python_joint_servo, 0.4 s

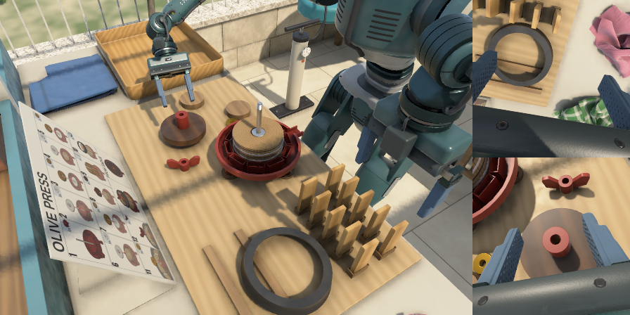R joints 75 59 -90 84 -48 54 -76, 522 -220 140, 14 74 -66, 98 -18 1, 65. L joints -20 127 20 108 122 -77 27, 403 356 305, 0 0 -100, 0 100 0, 110. Torso joints 420. Base. Camera 768 524 694, -35 -61 -71, -86 51 -1
right.servo_j([1.316, 1.023, -1.578, 1.464, -0.839, 0.938, -1.318])
right.gripper.move(0.065)
left.servo_j([-0.341, 2.213, 0.350, 1.877, 2.135, -1.346, 0.465])
left.gripper.move(0.110)
torso.move(0.420)
base.move(0.000, 0.000, 0.000)

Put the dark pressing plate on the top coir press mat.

right.servo_j([1.279, 1.002, -1.580, 1.449, -0.844, 0.906, -1.340])
